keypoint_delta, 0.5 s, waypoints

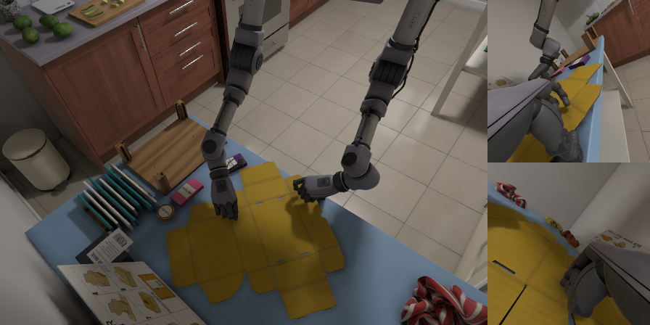R -88 949 537, 11 89 -44, 21 -45 -87, 0, tips 21 44 81, 20 44 123, 5 43 74, -11 40 66, -27 37 60. L 158 956 620, -28 96 4, 95 28 -13, 30, tips 17 -15 108, 24 -77 110, 5 -43 75, -11 -40 66, -27 -38 60. Base. Camera 963, -5 78 63, 100 6 0

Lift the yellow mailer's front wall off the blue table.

R504509507501502504501502504t501500500i499490495m500500500r500500500l500500500 L494483500494498501503500500t499499500i500500500m500500500r500500500l500500501 B500500500
